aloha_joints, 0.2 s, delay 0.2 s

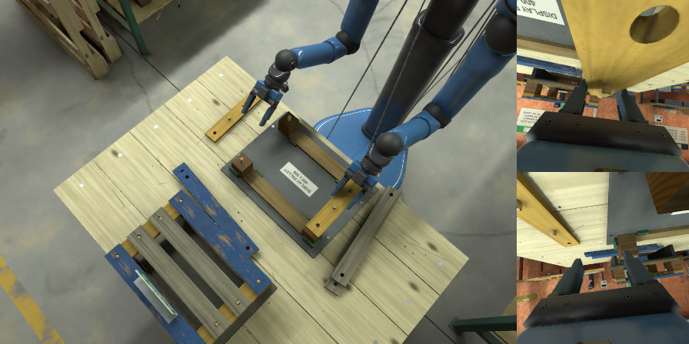R joints 9 -1 117 12 -67 -14, 581 -252 113, 77 7 -64, -9 100 0, 72. L joints -6 4 117 -6 -71 7, 605 177 143, 77 1 -64, -1 100 0, 53. Torso joints 708. Base. Camera 1083 278 1328, -27 -28 -92, -71 70 0
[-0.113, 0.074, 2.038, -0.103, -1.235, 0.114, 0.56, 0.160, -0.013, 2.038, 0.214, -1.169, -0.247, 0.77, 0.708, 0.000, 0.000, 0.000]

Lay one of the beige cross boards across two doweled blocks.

[-0.119, 0.066, 2.029, -0.104, -1.218, 0.116, 0.46, 0.397, -0.013, 1.933, 0.378, -1.141, -0.474, 0.77, 0.708, 0.000, 0.000, 0.000]
